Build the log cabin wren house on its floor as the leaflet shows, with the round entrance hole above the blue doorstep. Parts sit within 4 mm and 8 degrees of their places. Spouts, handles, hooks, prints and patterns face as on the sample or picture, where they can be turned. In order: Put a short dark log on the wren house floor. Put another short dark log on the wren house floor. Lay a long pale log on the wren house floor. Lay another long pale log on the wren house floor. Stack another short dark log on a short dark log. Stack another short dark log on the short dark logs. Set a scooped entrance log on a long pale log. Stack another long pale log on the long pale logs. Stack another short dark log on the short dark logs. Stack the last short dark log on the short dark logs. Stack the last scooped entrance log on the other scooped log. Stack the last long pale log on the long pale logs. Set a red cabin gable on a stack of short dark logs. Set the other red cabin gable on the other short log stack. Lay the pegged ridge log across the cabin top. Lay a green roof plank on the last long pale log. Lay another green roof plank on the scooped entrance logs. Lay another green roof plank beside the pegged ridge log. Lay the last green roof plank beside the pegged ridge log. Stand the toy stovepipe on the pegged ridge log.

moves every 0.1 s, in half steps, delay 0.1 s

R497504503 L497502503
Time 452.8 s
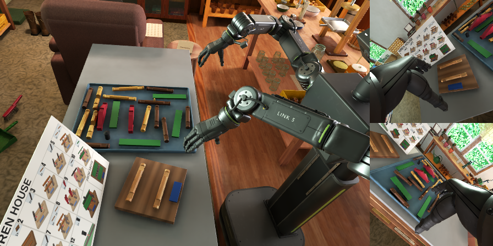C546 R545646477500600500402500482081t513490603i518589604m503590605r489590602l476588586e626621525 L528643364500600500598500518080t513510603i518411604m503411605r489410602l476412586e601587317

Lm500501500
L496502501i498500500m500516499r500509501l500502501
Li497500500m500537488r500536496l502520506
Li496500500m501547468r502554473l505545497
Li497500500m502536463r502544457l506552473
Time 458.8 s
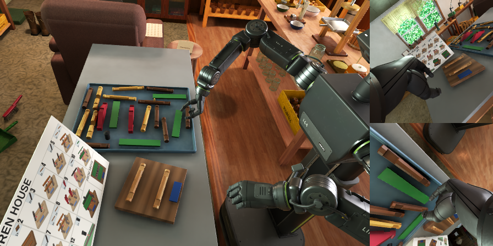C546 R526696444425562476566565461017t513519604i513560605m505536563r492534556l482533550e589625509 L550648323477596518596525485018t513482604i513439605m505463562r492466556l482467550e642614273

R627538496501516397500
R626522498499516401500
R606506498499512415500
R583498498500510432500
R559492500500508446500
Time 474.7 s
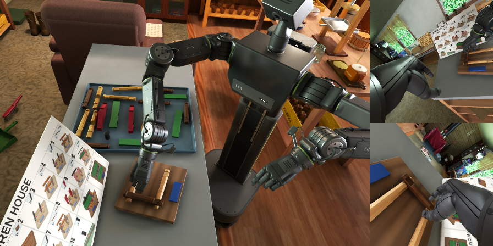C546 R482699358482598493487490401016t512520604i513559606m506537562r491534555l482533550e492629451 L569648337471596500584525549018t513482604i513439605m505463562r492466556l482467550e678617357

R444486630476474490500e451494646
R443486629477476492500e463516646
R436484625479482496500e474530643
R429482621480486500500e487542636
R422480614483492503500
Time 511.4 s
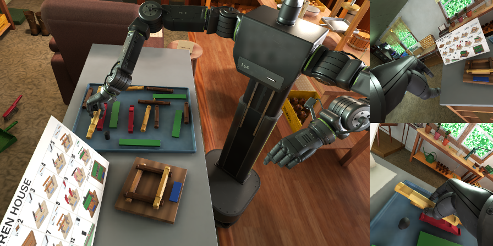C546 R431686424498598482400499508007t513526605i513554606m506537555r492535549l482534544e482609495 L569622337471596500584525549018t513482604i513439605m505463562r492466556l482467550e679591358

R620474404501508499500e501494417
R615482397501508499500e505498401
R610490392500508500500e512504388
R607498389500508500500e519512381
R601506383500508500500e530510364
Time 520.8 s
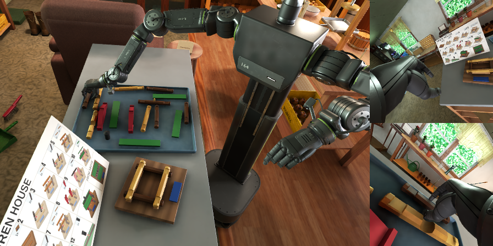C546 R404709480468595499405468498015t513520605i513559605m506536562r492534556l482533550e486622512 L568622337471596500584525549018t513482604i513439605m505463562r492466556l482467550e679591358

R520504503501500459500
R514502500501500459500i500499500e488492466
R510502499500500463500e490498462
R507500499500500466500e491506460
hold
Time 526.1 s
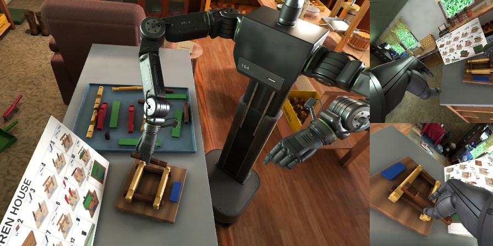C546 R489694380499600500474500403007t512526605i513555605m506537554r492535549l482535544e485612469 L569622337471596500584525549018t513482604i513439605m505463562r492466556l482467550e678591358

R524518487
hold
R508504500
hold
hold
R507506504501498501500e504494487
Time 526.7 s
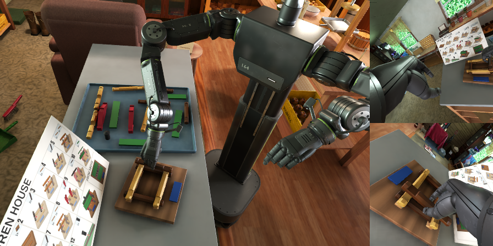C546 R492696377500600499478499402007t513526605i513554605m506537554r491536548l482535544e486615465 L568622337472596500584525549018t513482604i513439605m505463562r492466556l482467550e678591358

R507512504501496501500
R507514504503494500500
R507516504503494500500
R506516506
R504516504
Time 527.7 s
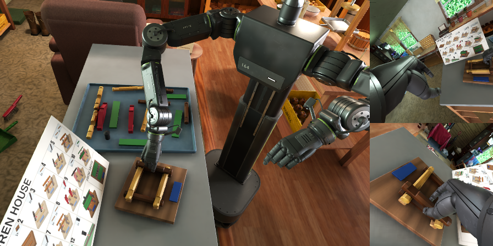C546 R492701378500600501481501402007t513526605i513554605m506537554r491536548l482535544e487616463 L568622337472596500584525549018t513482604i513439605m505463562r492466556l482467550e678591357

R506506503t500506498i501495499
Rt500502500i500498500
Rt500499500i500501500
R506504503500498500500t500498500i500501500
Rt500498500i500502500
Rt500497500i500502500
Rt500494500i500504500m500500501r500500501l500500501
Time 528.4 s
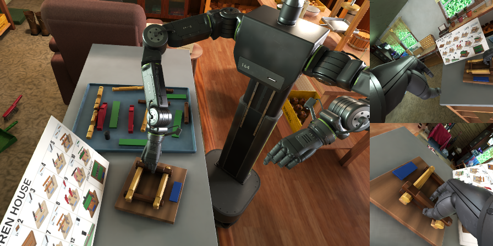C546 R492702378500600501482501402011t513524605i513557605m506537554r491536548l482535544e487617463 L568622337471596500584525549018t513482604i513439605m505463562r492466556l482467550e678591357

Ri500503500m500499504r500500503
Rm500499506r500498505l501498503
Rm499500505r500499504l501498503
Rm499500504r500499503
Rl500500501
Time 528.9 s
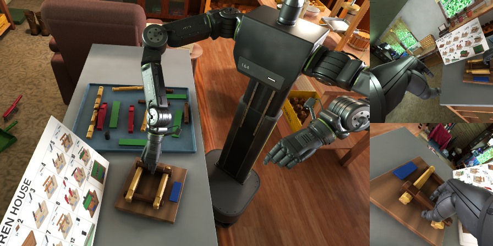C546 R492702378500600501482501402017t513519605i513560605m506536560r491534553l482533547e487617463 L568622337472596500584525549018t513482604i513439605m505463562r492466556l482467550e678591358

Rr500500502l500500501
Rl500500501
Rl500500501
Rl500500501
Rl500500501
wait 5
R507492501
R507478504
R510458513499494501500
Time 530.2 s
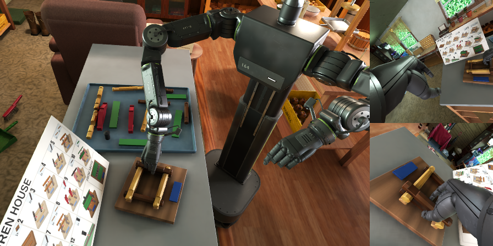C546 R492702378500600501482501402017t513518605i513560605m505536562r492534555l482533550e487617463 L568622337471596500584525549018t513482604i513439605m505463562r492466556l482467550e678591357

R514444525499484501500t500501500
R520434548496472501500t500506499i500495499r500500499
R529432568494464500500t500502500i500498500r500499500
R537438587492456500500t500505499i500496499
R543446599491452497500t500498500i500501500r500500501e482454595
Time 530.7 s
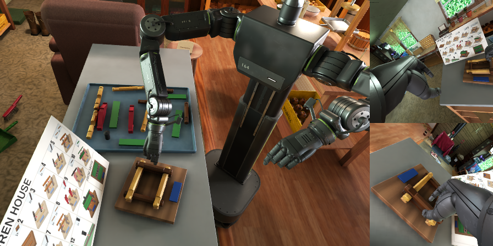C546 R494691383499600498493498400013t513522604i513558605m505536562r492534555l482533550e484609470 L568623337471596500584525549018t513482604i513439605m505463562r492466556l482467550e678591358

R545456603491450497500e488468600
R546466604490448496500e494484603
R545474603490448496500e496504609
R542480600490448496500
R539484600490450496500
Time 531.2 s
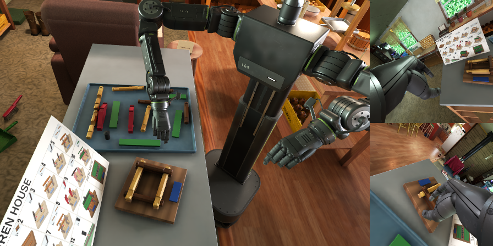C546 R501682403502600492528492404015t513520604i513559605m505536562r492534556l482533550e481604495 L568623337471596500584525549018t513482604i513439605m505463562r492466556l482467550e678591358

R539488600490450496500
R539490597490448496500
R539494597491448494500
R537498596490448493500
R536502597491448492500
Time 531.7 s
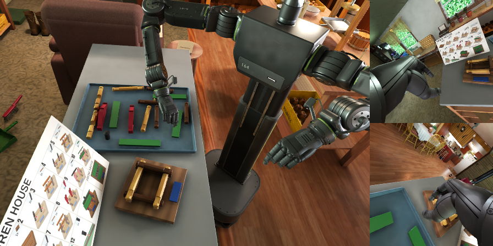C546 R507680420507599488554486417015t513520604i513559605m505536562r492534556l482533550e484609510 L568622337471596500584525549018t513482604i513439605m505463562r492466556l482467550e678591357

R536506597493448490500
R536508597494448492500
R536512597494448492500
R536516597494448492500
R536522597496448490500
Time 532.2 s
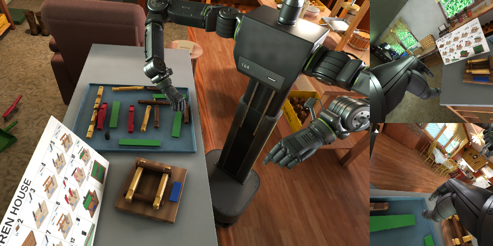C546 R513681438516598486578479441015t513520604i513559605m505536562r492534556l482533550e489611523 L568622337471596500584525549018t513482604i513439605m505463562r492466556l482467550e678591357

R535526599497448489500
R536534600497448489500
R535542599499448490500
R535550596499450490500
R533558589500452492500e493512484
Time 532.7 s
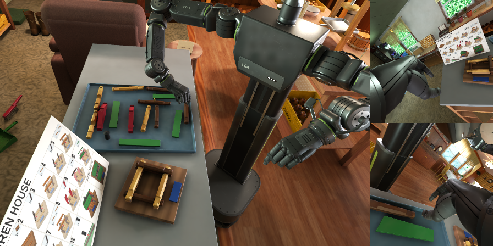C546 R519686457526596490591472470015t513520604i513559605m505536562r492534556l482533550e492612528 L568622337471596500584525549018t513482604i513439605m505463562r492466556l482467550e678591357

R527562575500458492500
R522560558501466493500
R516552541500474494500
R511540525500482497500
R509526514
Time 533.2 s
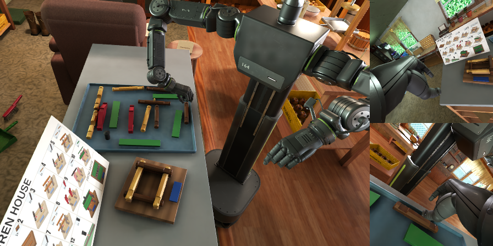C546 R524696471533594498594467495015t513520604i513559605m505536562r492534556l482533550e490615525 L568622337471596500584525549018t513482604i513439605m505463562r492466556l482467550e678591357

hold
hold
hold
hold
hold
hold
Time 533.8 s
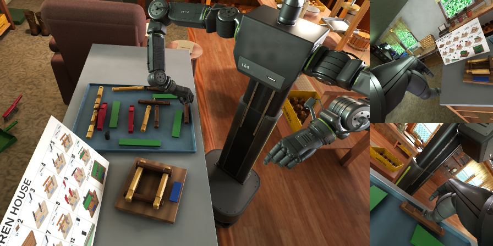C546 R525699472534594499594466499015t513520604i513559605m505536562r492534556l482533550e490616524 L568622337471596500584525549018t513482604i513439605m505463562r492466556l482467550e678591357

R501502499
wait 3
R503500500
hold
hold
R501510501
R501522501501498499500
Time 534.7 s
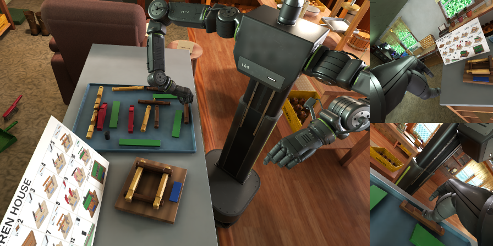C546 R525700472534594499594466499015t513520604i513559605m505536562r492534556l482533550e490616523 L568622337471596500584525549018t513482604i513439605m505463562r492466556l482467550e678591357

R500536503
R500544503
R501544501
R503538503
R504528501501500501500
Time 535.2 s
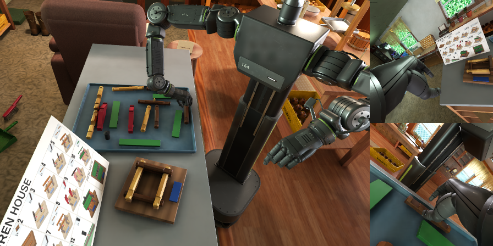C546 R524705472535594500594465500015t513520604i513559605m505536562r492534556l482533550e489619520 L568622337471596500584525549018t513482604i513439605m505463562r492466556l482467550e678591357

R503520500
R500512500501500504500
R494506500500500508500
R493504501500500523500e497484503
R493504501500500537500
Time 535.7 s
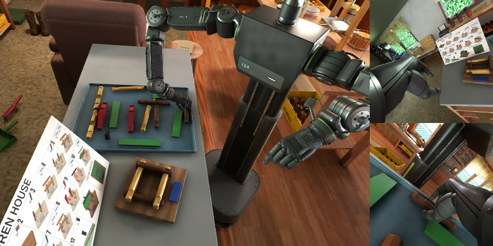C546 R523709472533595500595467499015t513520604i513559605m505536562r492534556l482533550e488620518 L568622337471596500584525549018t513482604i513439605m505463562r492466556l482467550e678591357

R499504501500500542500
R503502500500500540500
R506502500500500537500
R507502499500500531500
R507504499499500524500
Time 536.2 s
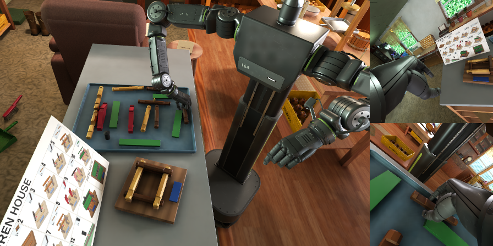C546 R522710473508600501600492499015t513520604i513559605m505536562r492534556l482533550e489617522 L568622337471596500584525549018t513482604i513439605m505463562r492466556l482467550e678591357

hold
hold
hold
hold
Rt500502500i500499500
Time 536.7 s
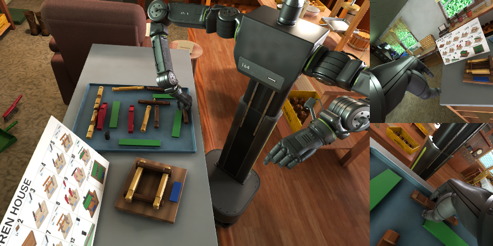C546 R522710473500600500600500499015t513520604i513559605m505536562r492534556l482533550e489616522 L568622337472596500584525549018t513482604i513439605m505463562r492466556l482467550e678591357

Rt500505500i500497500
hold
Rt500504500i500496500
Rt500503500
Rt500503500i500496500
Rt500501500i500499500
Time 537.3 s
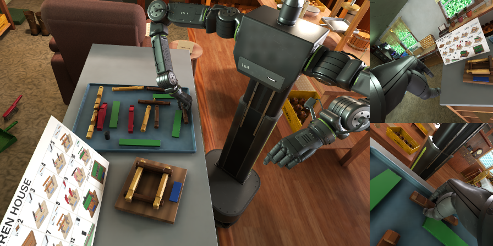C546 R522710473500600500600500499009t513525604i513556605m505536562r492534556l482533550e489616522 L568622337471596500584525549018t513482604i513439605m505463562r492466556l482467550e678591357

Rt500505499i500495499m500500499r500500498l500500499
Rt501508498i501492498m500500497l501500498
Rr500500497
Rt500509498i501491498m500500497l501501498
Rm500500497r500500498l501500498
Rr500500498
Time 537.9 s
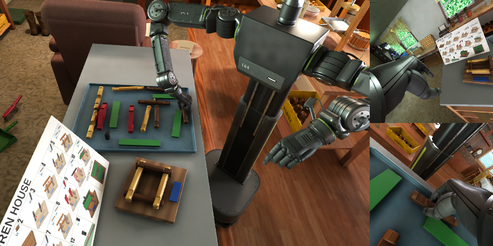C546 R522710473500600500600500499007t513526604i513554605m505536558r492534553l482533547e489616522 L568622337472596500584525549018t513482604i513439605m505463562r492466556l482467550e678591357

Rt501509497m500500497r500500498l500500498
hold
R503500500m500500498r500500498l500500498
R504490501
R504478499i501491497m500501498r500500498l500501498
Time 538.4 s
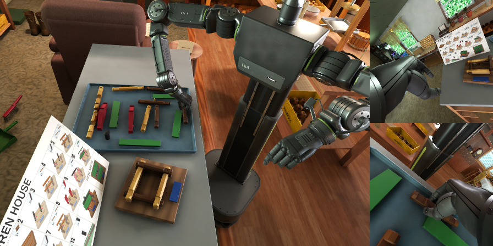C546 R522710473500600500600500499006t513526604i513555605m505536555r492534550l482533545e489616522 L568622337471596500584525549018t513482604i513439605m505463562r492466556l482467550e678591357

R500460489500506500500
R497444472500512500500
R488436444500524500500r500501499l500501499
R484434417500534500500
R478440391500544500500
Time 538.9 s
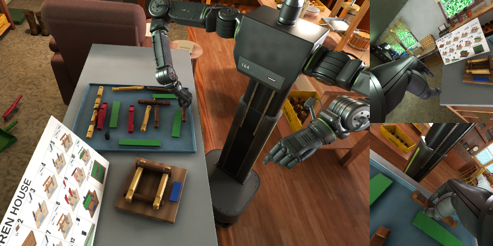C546 R521702468500600500600500492007t513526604i513554605m505537553r492534548l482535543e490614525 L568622337471596500584525549018t513482604i513439605m505463562r492466556l482467550e678591357

R475448377500548500500
R472456371500552500500t500508498r500501499e473492434
R472464371500552500500
R472470371500554500500
R474476373499554501500
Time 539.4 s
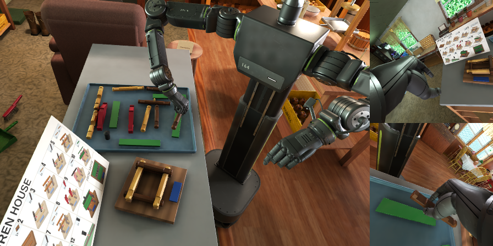C546 R515692445500600501592500461007t513526604i513554605m505537553r492535547l482535543e486613516 L568622337472596500584525549018t513482604i513439605m505463562r492466556l482467550e678591357

R475480374499554501500
R477484376497552500500
R477488379497552500500e487498417
R477490381499554501500e490494414
R477492381499554501500e492492411
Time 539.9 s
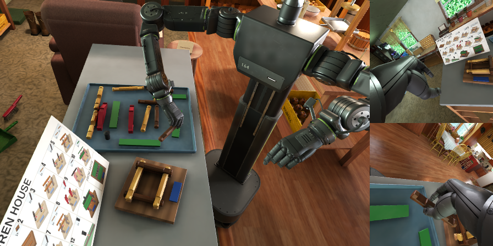C546 R510689421501600501573500432007t513526604i513554605m505537553r492535547l482535543e483612502 L568622337471596499584525549018t513482604i513439605m505463562r492466556l482467550e678591358

R477494381499554501500e497492407
R477496379499554501500e501492402
R477498379499554501500e505488401
R477500379497554503500e511486395
R477502376497552503500e518492391
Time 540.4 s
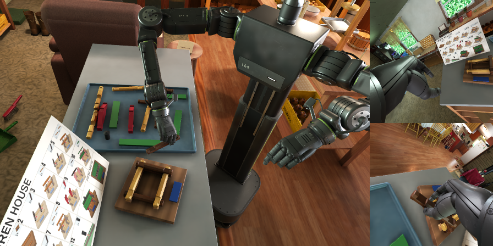C546 R504688396502600501542500409007t513526604i513554605m505537553r492535547l482535543e482609480 L568623337472596499584525549018t513482604i513439605m505463562r492466556l482467550e678591357

R475504374497552503500e525496390
R477506373499552501500e533502387
R475510369499554501500
R474514367499554501500
R475522369499552504500
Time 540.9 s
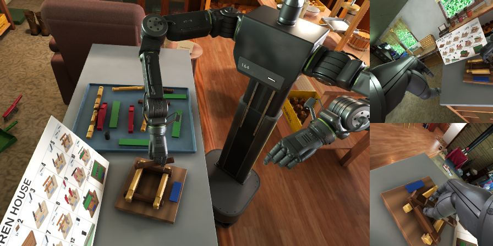C546 R498688373502600501512501401007t513526604i513554605m505537553r492535547l482535543e486608463 L568622337471596499584525549018t513482604i513439605m505463562r492466556l482467550e678591358

R477526376499548504500
R479530390499540504500
R484532411497534503500
R491530438499524501500
R495526462499518501500
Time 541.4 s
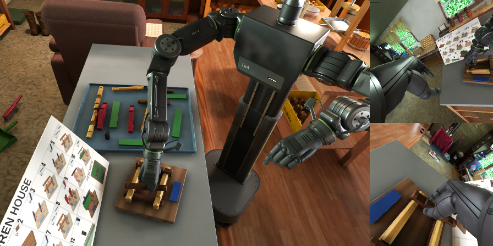C546 R493694350502600500483501402007t513526604i513554605m505537553r492535547l482535543e501617441 L568623337472596500584525549018t513482604i513439605m505463562r492466556l482467550e678591357

R498518482
hold
R504506501
hold
R507500504500500503500
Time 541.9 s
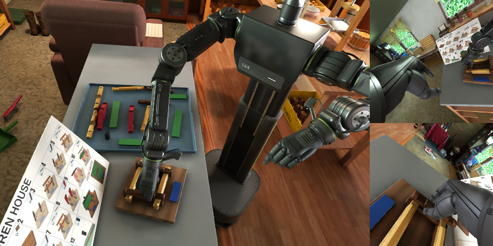C546 R492696347501600500478500402007t513526604i513554605m505537553r492535547l482535543e504620438 L568622337471596500584525549018t513482604i513439605m505463562r492466556l482467550e678590357

hold
hold
hold
R507500507500502503500
R507504507500506506500
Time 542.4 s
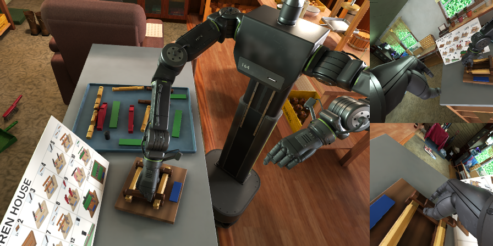C546 R492696347501600500478500402007t513526604i513554605m505537553r492535547l482535543e504620438 L568622337471596500584525549018t513482604i513439605m505463562r492466556l482467550e678591357

R507506507501510507500
R507510507503512508500
R506508506503512508500
R506508506501510507500t499509498r499501500
R506508506500508506500
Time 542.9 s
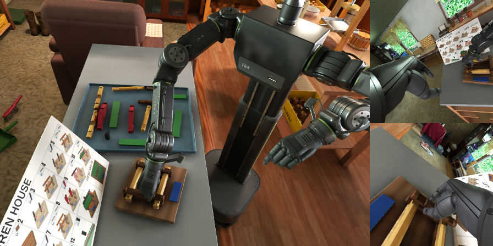C546 R492698347496600501472500404007t513526604i513554605m505537553r492535547l482535543e505619436 L568622337471596500584525549018t513482604i513439605m505463562r492466556l482467550e678590357

R506510506
R506512506
R506512506
R509512506
R509510506
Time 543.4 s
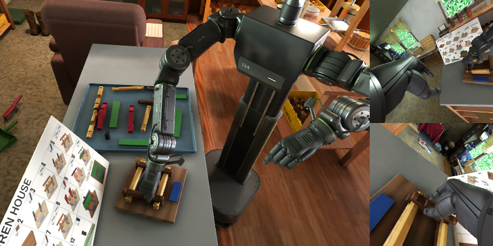C546 R492700347495600501470500405007t511526605i513554605m505537553r491536547l482535543e507620435 L568622337471596500584525549018t513482604i513439605m505463562r492466556l482467550e678590357

hold
R506504506t501507498i501494499
Rt500502500i500498500
R506502506t500499500i500501500
Rt499498500
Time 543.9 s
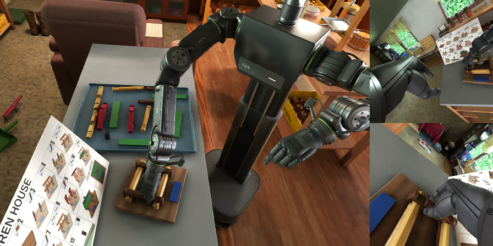C546 R492701347495600501470500405009t511525605i512556605m505537553r491536547l482535543e507621435 L569622337471596500584525549018t513482604i513439605m505463562r492466556l482467550e678590357

Rt500498500i500502500
Rt500497500i500502500
Rt500494500i500505500m500500501r500499501l500500501
Rt501495500i500503500m500499505r500500503
Rm500499506r500500504l500499503
Rm500499506r501497504l501498505
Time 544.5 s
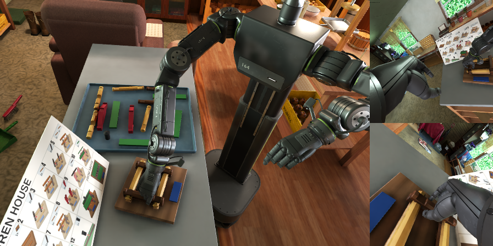C546 R492701347495600501470500405016t511520605i512560605m505537555r491535548l482535543e507621435 L568622337472596500584525549018t513482604i513439605m505463562r492466556l482467550e678590357

Rm500500502r500498504
Rm500500502r500499504l500500502
Rm500500502l500500501
Rl500500501
Rr500500501
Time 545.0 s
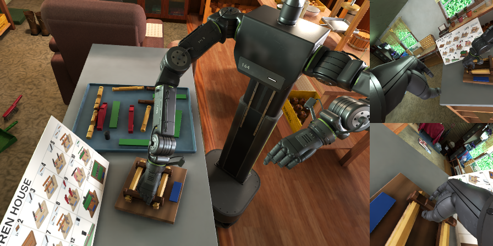C546 R492701347495600501470500405017t512519605i513560605m505536561r491534555l482533548e507621435 L568622337471596500584525549018t513482604i513439605m505463562r492466556l482467550e678590357

Rm500501501l500500501
Rm500501501l500500501
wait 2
R509498506
R510498507
hold
R507498507
hold
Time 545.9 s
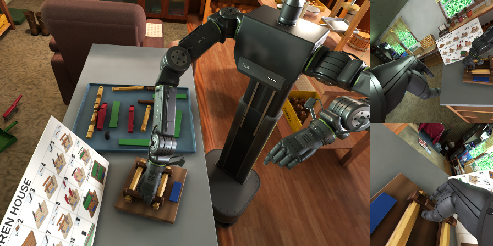C546 R492701347495600501470500405017t512519605i513560605m505537562r492534555l482533550e507621435 L568622337471596500584525549018t513482604i513439605m505463562r492466556l482467550e678590357

hold
R506488506
R504476507
R494462520501504499500e475486520
R480454534501512499500t500502500e461484537
R457450558503522494500t500501500i500498500e447474554
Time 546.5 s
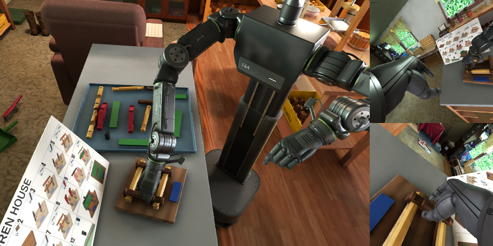C546 R491698348495600502469500405017t512519605i513560605m505537562r492534555l482533550e505619436 L568623337471596500584525549018t513482604i513439605m505463562r492466556l482467550e678590357

R435452580503530494500
R420460598504538490500
R412468609504542490500
R409476615504546487500e447478585
R406482618504548487500e454482584
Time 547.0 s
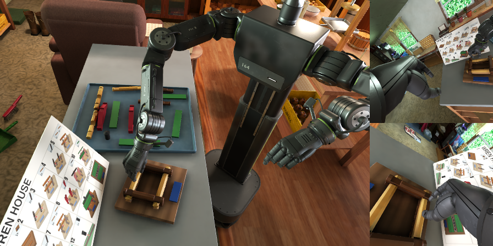C546 R477690364501600504449503414015t512520605i513559605m505537562r492534555l482533550e494613449 L568622337471596500584525549018t513482604i513439605m505463562r492466556l482467550e678591357

R406488618504550487500e462484578
R406492618503550486500e468490575
R407496617501552487500
R407498617501552487500
R406502615498552487500
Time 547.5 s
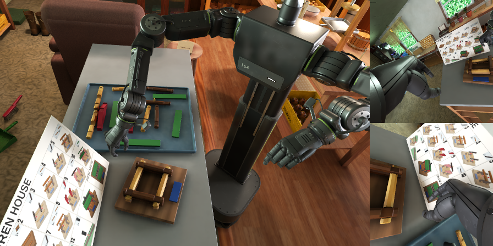C546 R457687388512599502423511437015t512520605i513559605m505537562r492534555l482533550e484609470 L568622337471596500584525549018t513482604i513439605m505463562r492466556l482467550e678591358

R406506618498550487500e486506559
R406510618498550487500
R405512619498550487500
R406516618497550489500
R407522619494548489500
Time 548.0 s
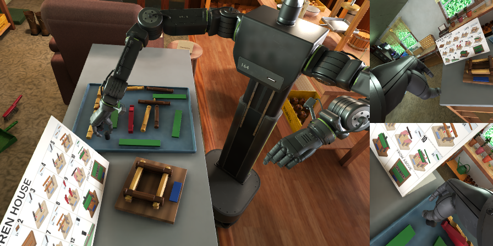C546 R440689407520598496409517463015t512520605i513559605m505537562r492534555l482533550e482609480 L568622337471596500584525549018t513482604i513439605m505463562r492466556l482467550e678591358

R413528614496546490500
R420532607494540492500
R434534592496534493500
R448534575496528496500
R466532554497520497500
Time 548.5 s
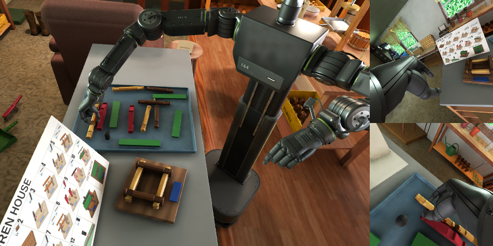C546 R423695427525596487403523488015t512520605i513559605m505537562r492534555l482533550e482614489 L568622337471596500584525549018t513482604i513439605m505463562r492466556l482467550e679591358

R480526534499514499500
R494518520
R501508510
hold
hold
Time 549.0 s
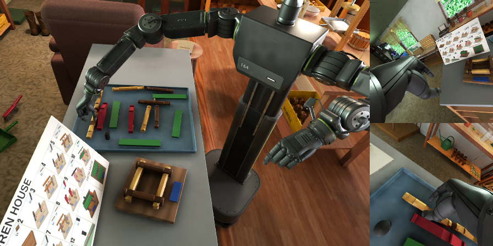C546 R418699432525595484403524495015t512520605i513559605m505537562r492534555l482533550e482618489 L568623337471596500584525549018t513482604i513439605m505463562r492466556l482467550e679591358

hold
R508508500
R508518500
R508532500
R508540500501502501500
R508540500
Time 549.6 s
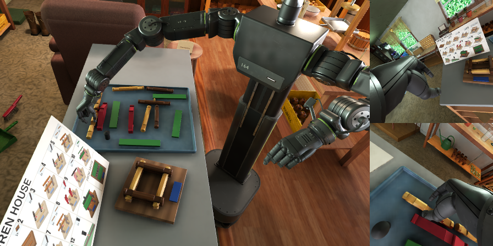C546 R418702432525596484403524496015t512520605i513559605m505537562r492534555l482533550e483620487 L568622337471596500584525549018t513482604i513439605m505463562r492466556l482467550e679591358

R510536501
R510524501
R510516501
R509506503500500503500
R504502504500500508500e504512473
